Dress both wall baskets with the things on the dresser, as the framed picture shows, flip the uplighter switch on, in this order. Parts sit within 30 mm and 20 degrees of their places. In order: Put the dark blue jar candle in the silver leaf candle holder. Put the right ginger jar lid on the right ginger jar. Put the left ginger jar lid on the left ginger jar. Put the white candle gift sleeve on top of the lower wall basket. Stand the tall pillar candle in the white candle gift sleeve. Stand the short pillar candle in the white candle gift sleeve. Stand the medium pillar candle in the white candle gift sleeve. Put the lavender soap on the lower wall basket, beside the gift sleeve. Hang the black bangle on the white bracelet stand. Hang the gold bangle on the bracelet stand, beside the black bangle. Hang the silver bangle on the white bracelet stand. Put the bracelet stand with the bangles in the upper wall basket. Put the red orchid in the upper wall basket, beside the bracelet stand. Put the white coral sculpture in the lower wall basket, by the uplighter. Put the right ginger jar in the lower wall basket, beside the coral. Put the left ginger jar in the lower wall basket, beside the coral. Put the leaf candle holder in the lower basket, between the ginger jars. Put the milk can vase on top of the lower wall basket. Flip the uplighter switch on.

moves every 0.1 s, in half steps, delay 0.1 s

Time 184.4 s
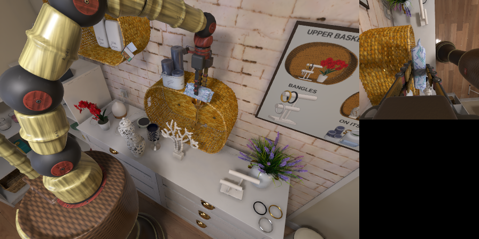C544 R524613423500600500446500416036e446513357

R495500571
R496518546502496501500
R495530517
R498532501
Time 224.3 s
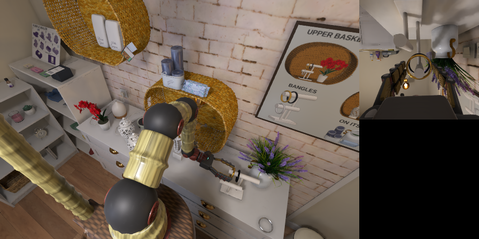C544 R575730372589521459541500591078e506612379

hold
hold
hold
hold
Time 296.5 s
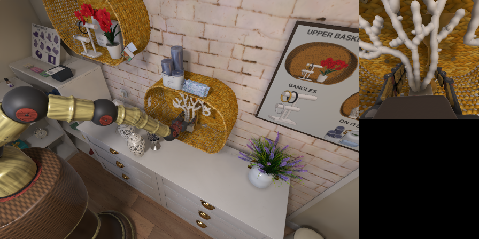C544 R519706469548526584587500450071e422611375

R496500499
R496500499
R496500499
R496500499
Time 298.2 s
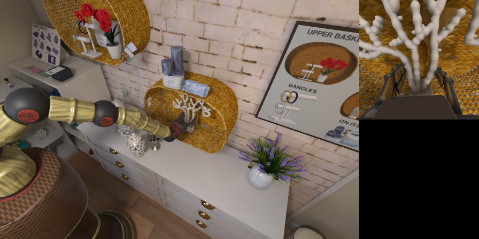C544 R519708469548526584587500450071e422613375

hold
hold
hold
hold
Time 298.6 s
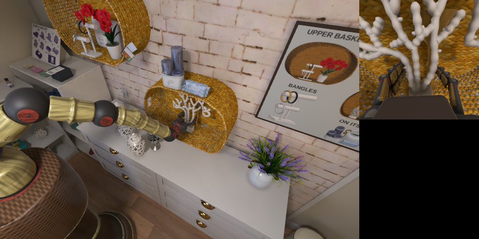C544 R519707469548526584587500450089e422612375

hold
hold
hold
hold
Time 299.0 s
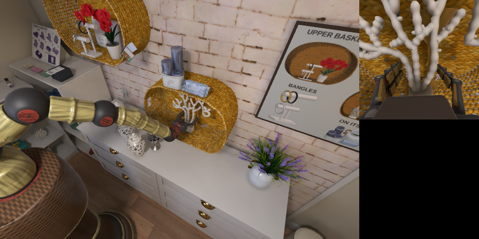C544 R519708469548526584587500450095e422613375

hold
hold
hold
R495494497
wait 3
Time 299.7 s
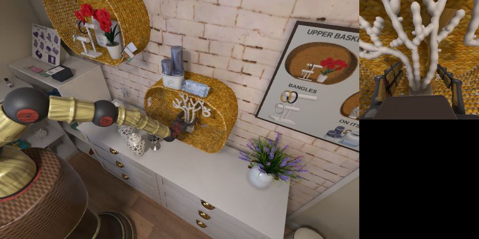C544 R519707469548526584587500450095e422612375

R488492484
R476486465
R465480447
R455476442500500500537
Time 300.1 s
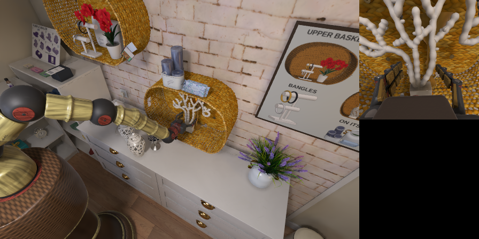C544 R516706465548526584587500450095e421609373

R440480446500502500500
R424484459500504500500
R405486468500506500500
R396486472500506500500
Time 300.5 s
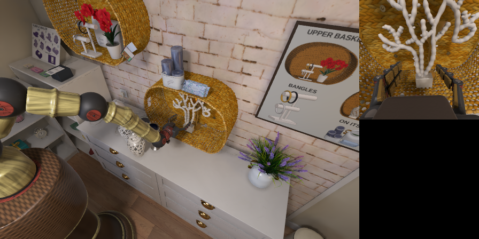C544 R503703454550526583586500448100e417598369

R390486470500506500500
R388486470500506500500
R388486470500506500500
R390488470500506500500
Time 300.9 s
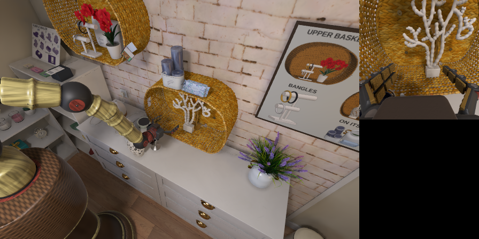C544 R481700448554527580583500444132e407587369

R389488472500506500500
R389488472500504500500e443472503
R389488472500504500500
R390486470500504500500
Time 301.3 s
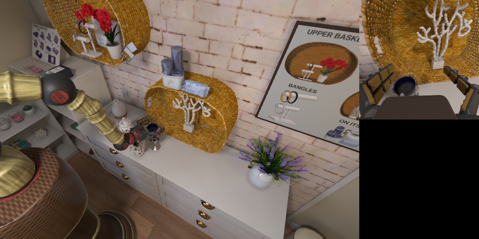C544 R459698442557528577580500440132e395579369

R388492470500504500500
R388494470500504500500
R390504470501506498500
R392516471501508498500
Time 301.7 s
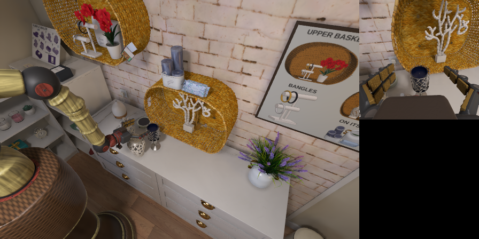C544 R437697435560529575578500437132e384574370

R398536470500508500500
R406552471502506501500
R424570475
R440586478
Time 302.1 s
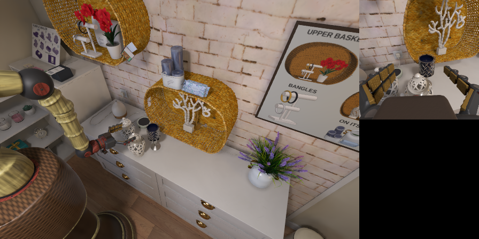C544 R417705429564528571574500433132e373579377

R459598483500502500500e515612589
R475604485
R489606489500504500500
R493596488500506500500
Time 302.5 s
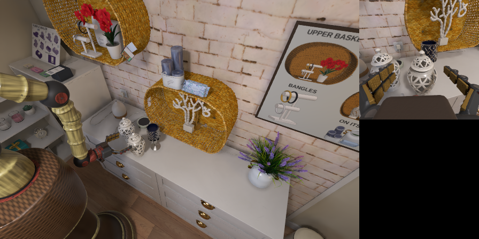C544 R409726427565528571573500432132e372600390

R498566491500506500500
R500544492
R501520496e511524522
R501506498
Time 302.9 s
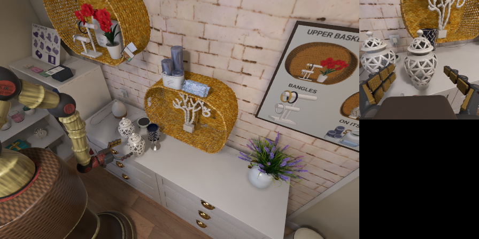C544 R409739425568527568571500430132e370617393

hold
hold
hold
hold
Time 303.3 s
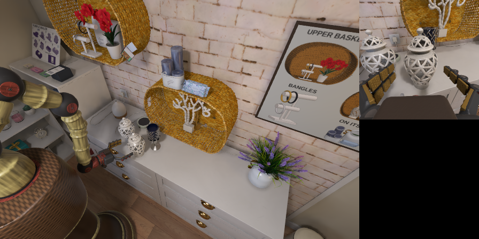C544 R409740426567528568571500430132e371618395

R503498497
R505500495
hold
hold
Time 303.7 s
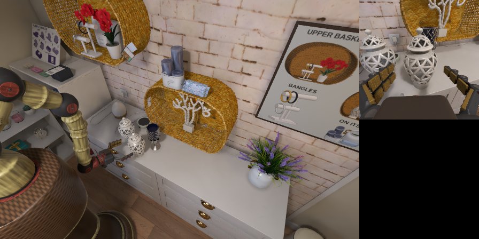C544 R409740425567528568571500430132e372618395

hold
R514500508
R528504520
R540508529
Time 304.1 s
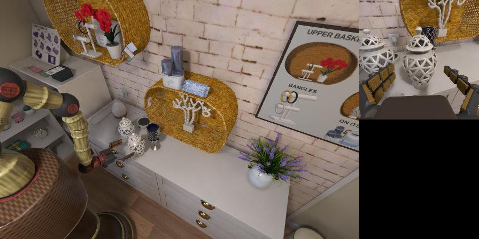C544 R411741427568528568571500430132e373618395

R542512530
R540512529
R534508528
R530508527
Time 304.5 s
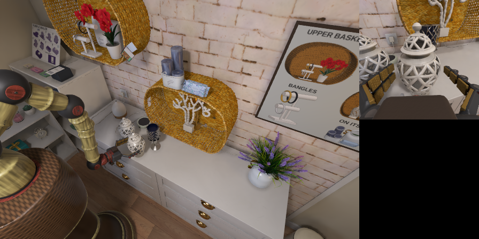C544 R419744434567527569571500430132e378620394

R528508526
R525506523
R522504518
R512502509
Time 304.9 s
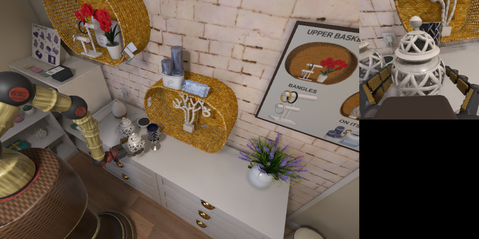C544 R425746439567527569571500430132e380622395

hold
hold
hold
R501496498500502500480
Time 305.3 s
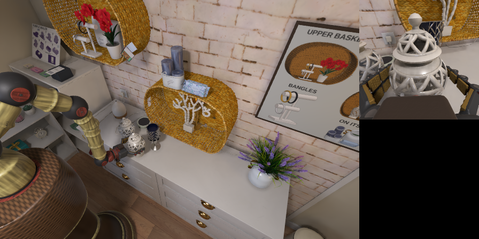C544 R426746440567528568571500430132e381622395

hold
hold
hold
hold
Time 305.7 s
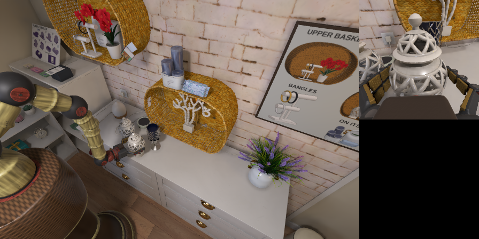C544 R426746440568528568571500429128e381622395

hold
hold
hold
R501498496500500500492
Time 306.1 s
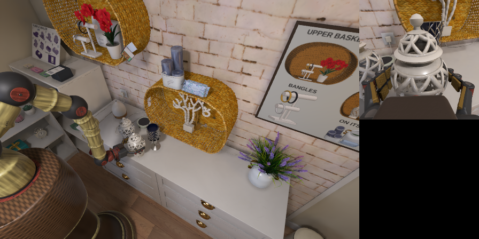C544 R426746440568528568571500429119e381622395

hold
hold
hold
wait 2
R501476496
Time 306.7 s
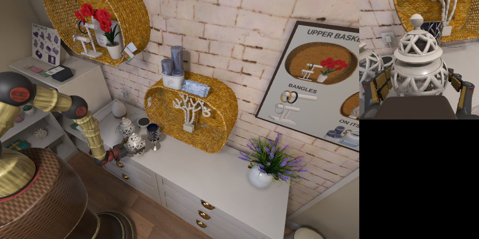C544 R426746440568528568571500429119e381622395

R501450496
R505420495
R508406486
R521412468
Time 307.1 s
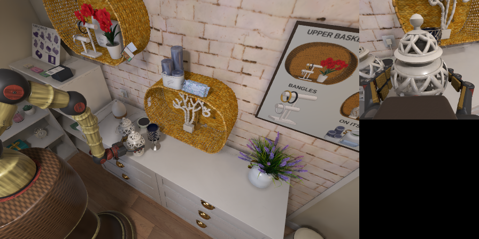C544 R426738440568529568571500429119e381614395

R536428450502502499500
R559444433502504499500
R577452430502506499500
R594462443501506498500
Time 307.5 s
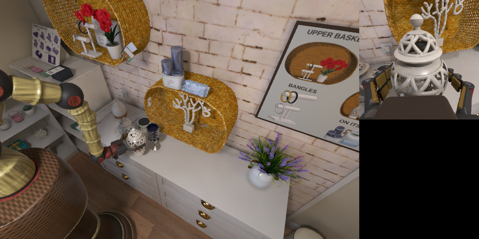C544 R433724430568528567570500429119e389600386

R605468458
R611472472
R611474480500504500500
R612476483
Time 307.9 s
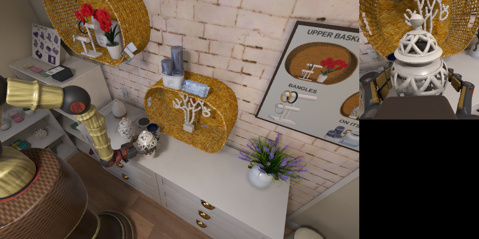C544 R454719421570527566569500427119e402595373

R609476482
R609474482
R609474482500500500500
R610474482500498500500
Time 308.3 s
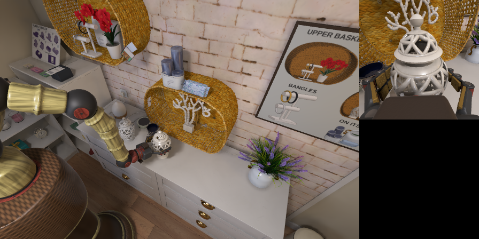C544 R478715418571527565568500426119e412593364

R609476482
R609474482498498499500
R607474481498498499500
R602474484498498499500
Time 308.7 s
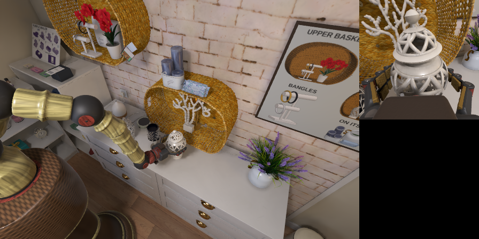C544 R501712415570527566569500428119e420593357

R591476485500498500500
R568480487500498500500
R544484491
R518488496
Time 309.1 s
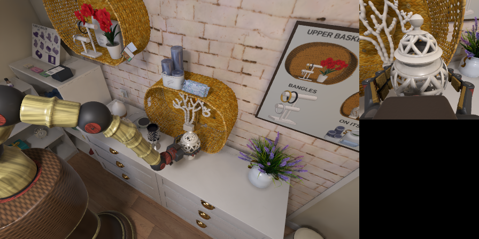C544 R521709412568527568571500429119e426596351

hold
R494494500
hold
hold
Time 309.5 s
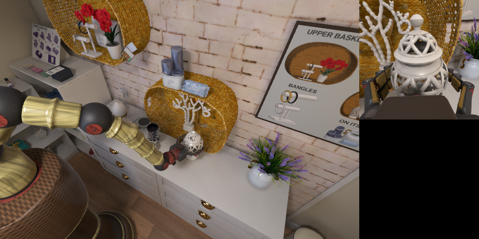C544 R524708412568527568571500429119e427596351

hold
R496492499
R494492500
hold
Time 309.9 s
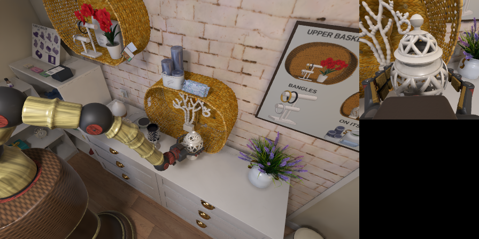C544 R524708412568527568571500429119e427596351

hold
hold
hold
R507494519
